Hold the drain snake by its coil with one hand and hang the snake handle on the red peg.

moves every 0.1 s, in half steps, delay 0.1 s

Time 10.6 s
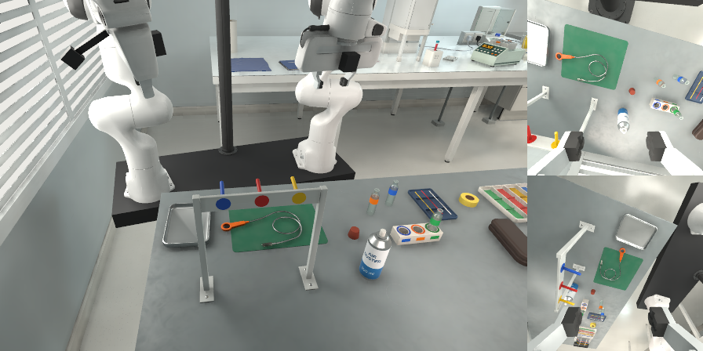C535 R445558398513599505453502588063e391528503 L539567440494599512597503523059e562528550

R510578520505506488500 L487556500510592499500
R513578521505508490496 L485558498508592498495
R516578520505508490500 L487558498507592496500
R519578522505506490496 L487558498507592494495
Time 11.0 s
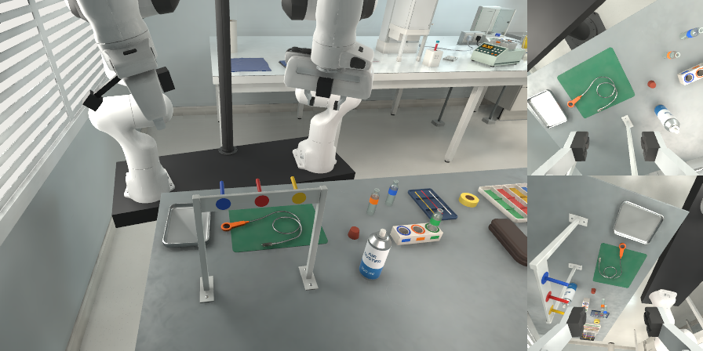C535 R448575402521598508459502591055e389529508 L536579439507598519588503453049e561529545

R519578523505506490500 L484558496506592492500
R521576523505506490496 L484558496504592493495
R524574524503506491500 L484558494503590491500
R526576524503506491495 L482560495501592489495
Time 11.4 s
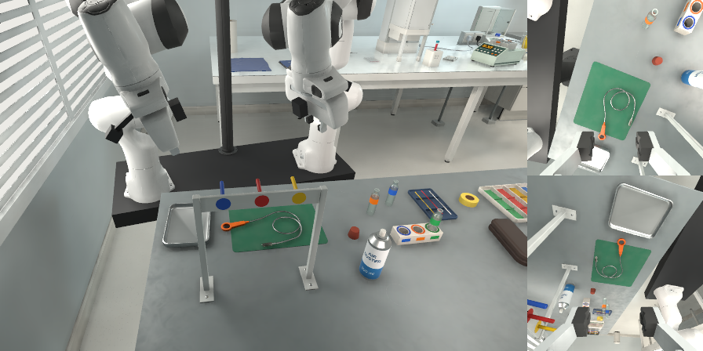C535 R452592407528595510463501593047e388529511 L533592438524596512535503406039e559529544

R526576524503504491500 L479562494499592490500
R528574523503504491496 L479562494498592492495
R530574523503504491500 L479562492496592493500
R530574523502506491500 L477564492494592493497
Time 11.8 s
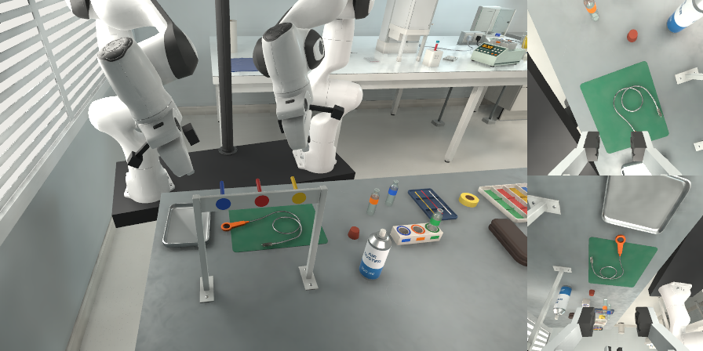C535 R458609412535593512466500594038e389529510 L528606436532594490464503407029e559529548

R530574523502506493500 L474568491492592494500
R532574522502504493500 L472572490490592495500
R533574519502504493500 L471576488491592497500
R533572521502504493497 L469580488489592499500
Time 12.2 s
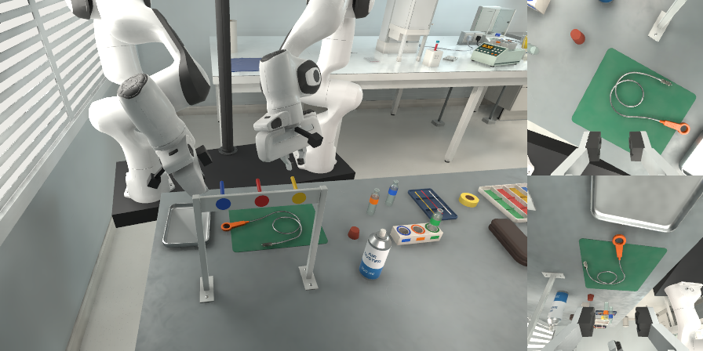C535 R465625417540591512470500595038e392528504 L522622434520592466412502453026e560528548

R535570521 L465588487490592501500
R534570517501502496497 L462598484490592503500
R531562514501502496497 L463600482491578505500
R526552511 L470594482493556504500
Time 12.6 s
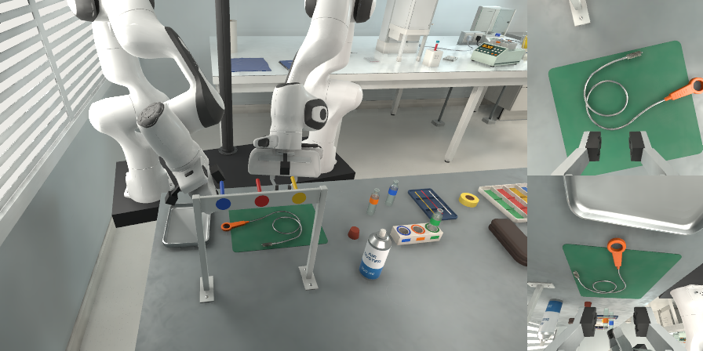C535 R472640421543589513472500596035e398528495 L514643431492589455402501519026e556531533

R522540510 L478576483495534504500
R516530506 L487556485497516503500
R510518505 L493532490499506502500
hold
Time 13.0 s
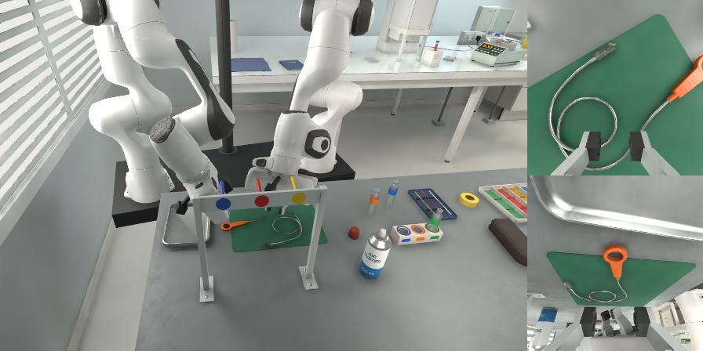C535 R476647422543589512472500596035e402529490 L510656429483588456407501537026e552537519

L501500498
hold
hold
R500500500
L500502500
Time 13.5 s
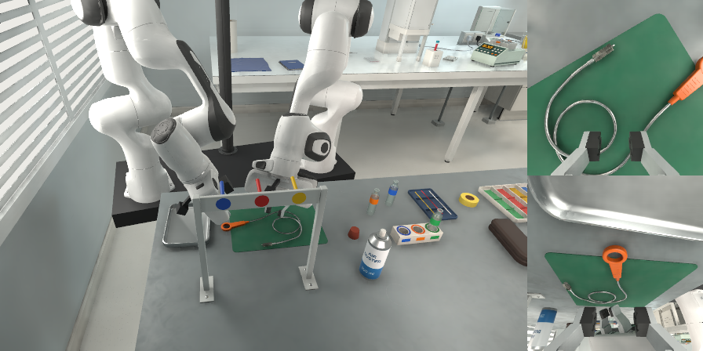C535 R476647423544589512472500596035e402529490 L510656428483588456407500536026e552537519

L499504498
L499508498
L499510498
L499512498
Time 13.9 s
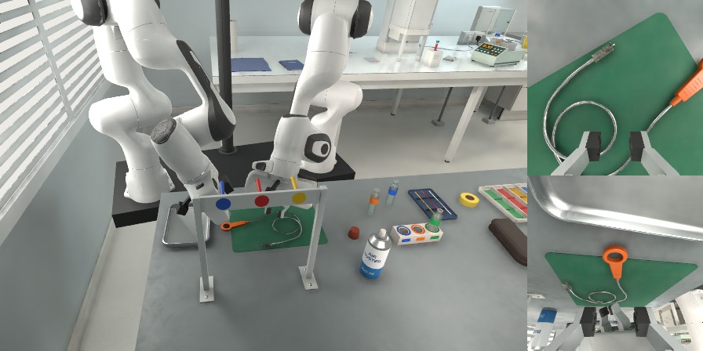C535 R476647423543589512472500596035e402529490 L510657428483588456407500536026e551538518

L499510496
L499510496
L499510498
L499512498
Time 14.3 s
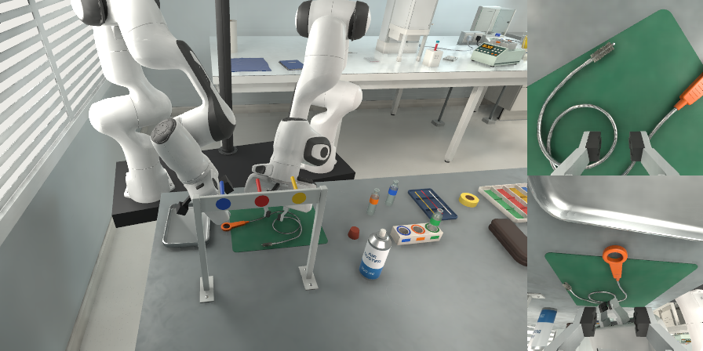C535 R476647423543589512472500596035e402529490 L510660427483588456407500536026e549539516

L499510498
L499510498
L499508498
L500506500
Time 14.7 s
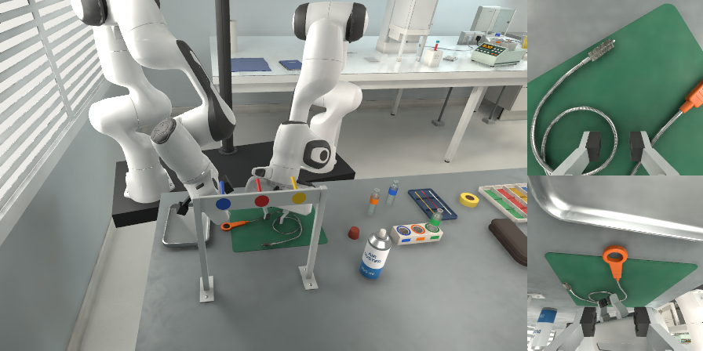C535 R476647423543589512472500596035e402529490 L509662427483588456407500536026e547541514

L500504500
L500504500
L500504500
L500502500
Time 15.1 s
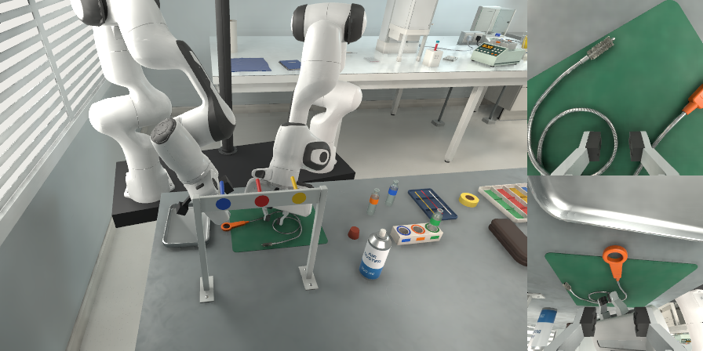C535 R476647423543589512472500596035e402529490 L510663427483588456407500536026e546541514

L500502500
L500504500
hold
L500502500
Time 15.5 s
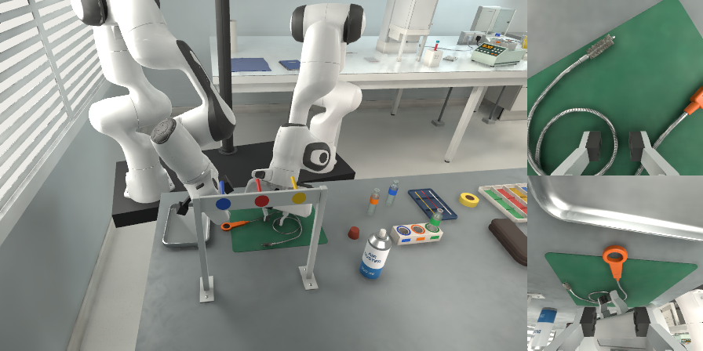C535 R476647423543589512472500596035e402529490 L509663427483588456407500536026e546542514

L500502500
L500504500
hold
L500502500
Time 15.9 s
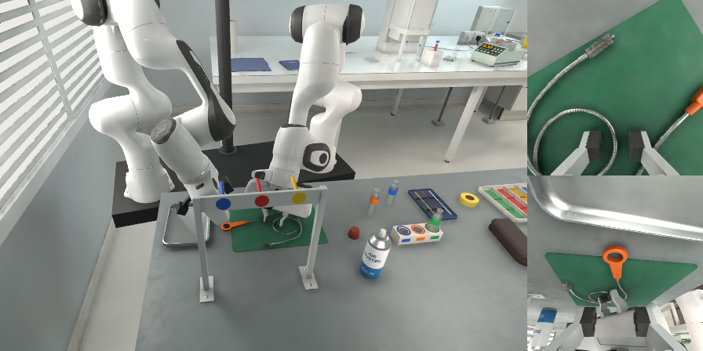C535 R476647423543589512472500596035e402529490 L509664427483588455407500536026e545542513

L500504500
hold
L500506500
L500508500500498500500
L500500500500500500500
hold
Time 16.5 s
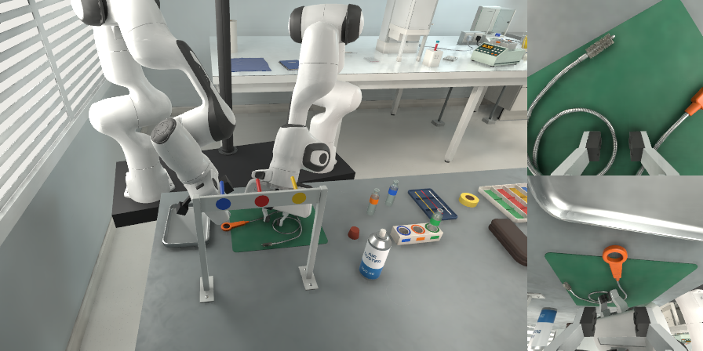C535 R476647423544589512472500596035e402529490 L509664427483588455407500536026e545542514

hold
hold
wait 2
L499500498500500500474
hold
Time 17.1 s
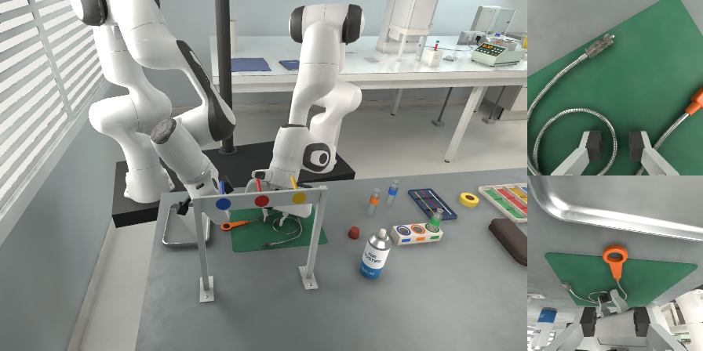C535 R476647423543589512472500596035e402529490 L509664427483588455407500536026e545542513

L500500500
hold
hold
hold
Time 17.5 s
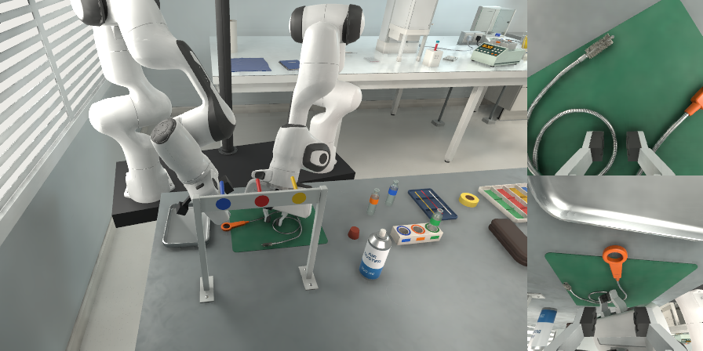C535 R476647423543589512472500596035e402529490 L509664427483588455407500536010e545542513

hold
hold
R507502502 L502484501
R516506504 L505466503
R523516508 L513454509
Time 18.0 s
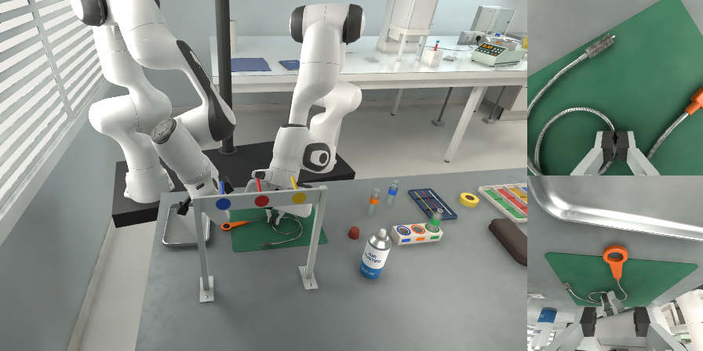C535 R477648423543589513472500596035e403529489 L510661427483588455407500536003e548540516

R523522506 L519454515
R518524505 L522464517
R512520505 L519478513502498499500
R505512503 L511490507
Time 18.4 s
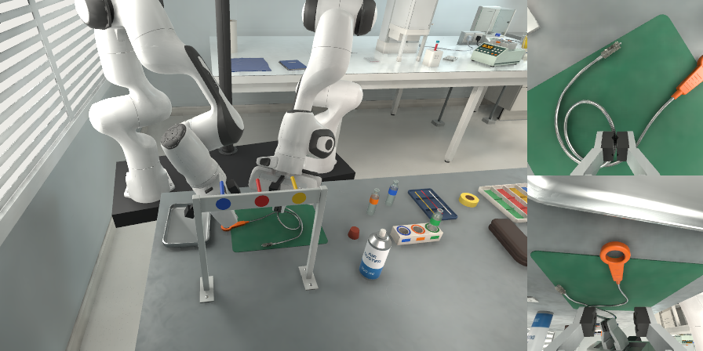C535 R482652424543589513472500596035e407530485 L514653430483588455407500536003e557535523

hold
hold
hold
hold
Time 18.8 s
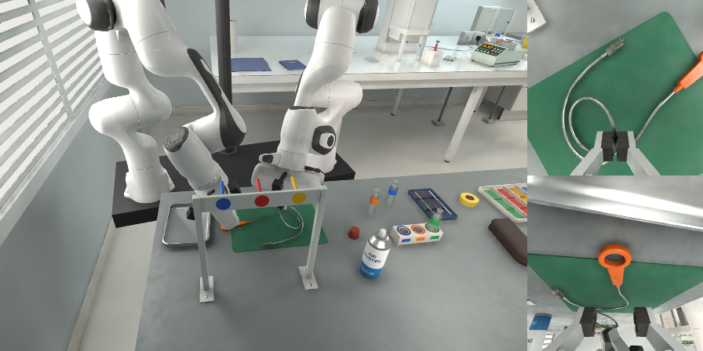C535 R482653424543589513472500596035e408530485 L515652430483588456406500535003e557535523

R507512502502494499500
R512526507502490499500 L500500500
R512536505500490500500
R507538504500492500500
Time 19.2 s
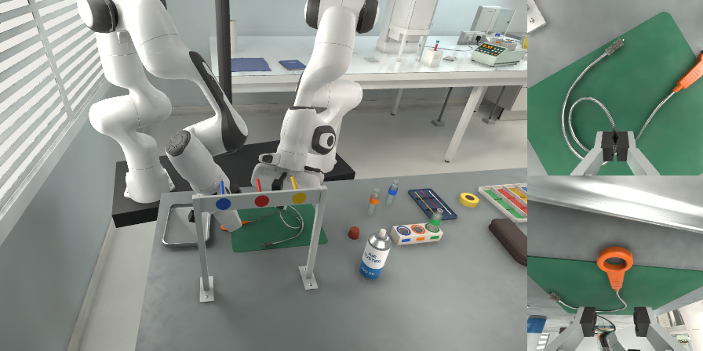C535 R484657425543589515467500594035e411532481 L515652430483588456406500535003e557535523

R503532503
R501522502
R500510500
R499508498
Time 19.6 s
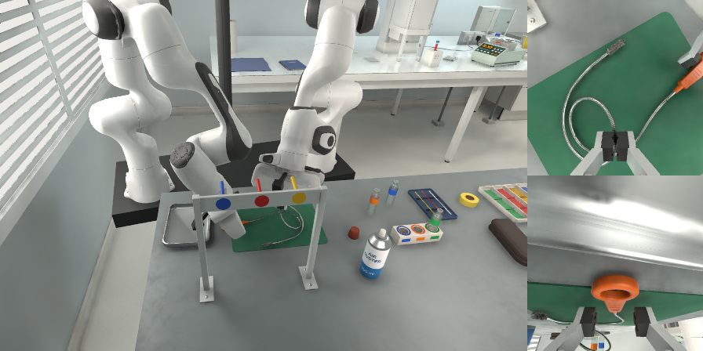C535 R484663426543589517465499594035e414534477 L515652431483588456406500535003e557535524

hold
hold
R500500500500500500465 L500500500
hold
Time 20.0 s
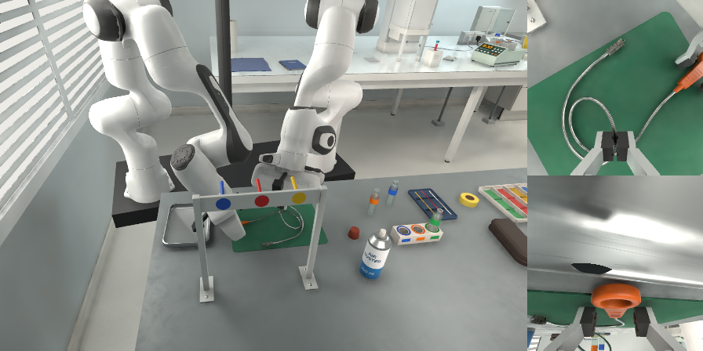C535 R484664425543589517465499594035e414534476 L515652430483588456406500535003e557535523

hold
hold
hold
hold
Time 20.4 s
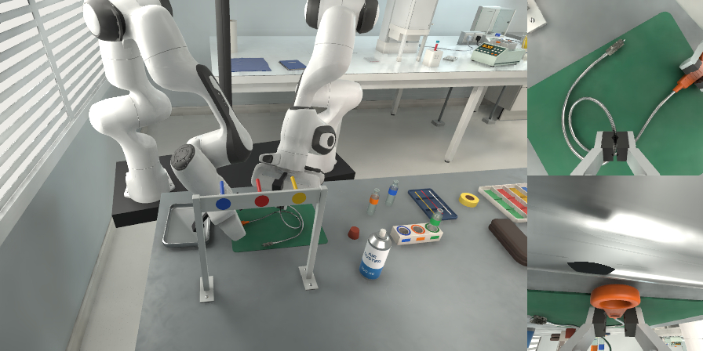C535 R484664425543589517465499594016e414534476 L515652430483588456406500535003e557535523

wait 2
R498478499498500501500 L499494498
R493454498499496502500 L501488498
R488432495497490509500 L503484495498502501500
R485420492494482514500 L505484490
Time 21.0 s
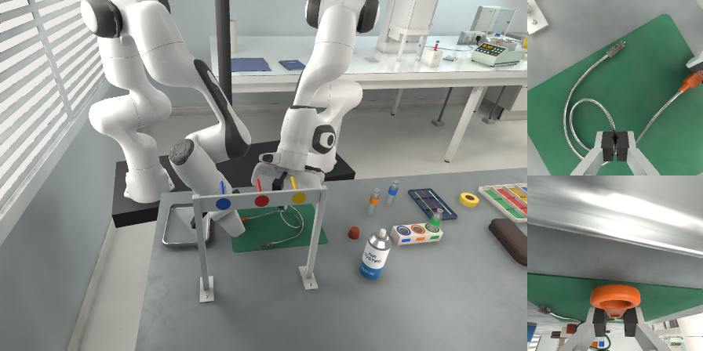C535 R483657425541590517463500593016e409531483 L515650430483588455407500536003e558534525

R485410490488472522500 L506482484499504502500
R483410486482464530500 L505480482499506502500
R484420482479460533500 L510480476498504501500
R485430484476460532500 L511480474498506501500
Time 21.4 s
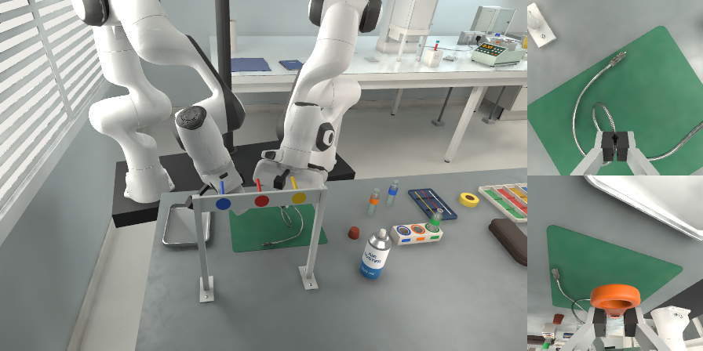C535 R480638423520597513442501582016e401529493 L516646426481587455408499539003e561534525

R487438483472458531500 L512480469498506501500
R493444483469458528500 L513482467498506501500
R494450481468458526500 L511484466498508501500
R496454480467458522500 L512486463498508501500
